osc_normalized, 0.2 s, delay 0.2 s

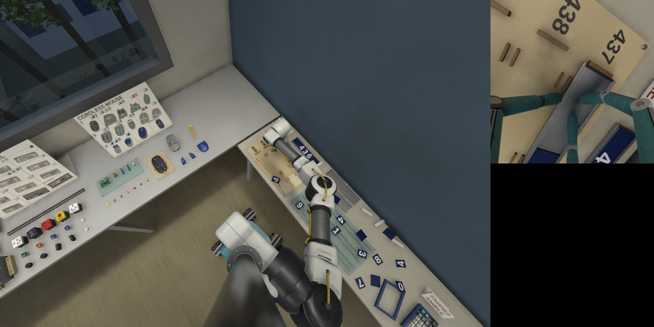R 564 251 13, 18 -4 -98, 97 -16 18, 27, tips 0 -22 197, 16 10 198, -17 10 198. Base. Camera 14 33 1144, 26 25 -93, 69 -72 0

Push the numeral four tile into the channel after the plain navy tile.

[-0.018, 0.003, 0.019, -0.001, 0.003, 0.000, 0.43, 0.000, -0.015, 0.001, 0.000, 0.000, 0.000, 0.000, 0.000, 0.000, 0.001, -0.002, 0.000]
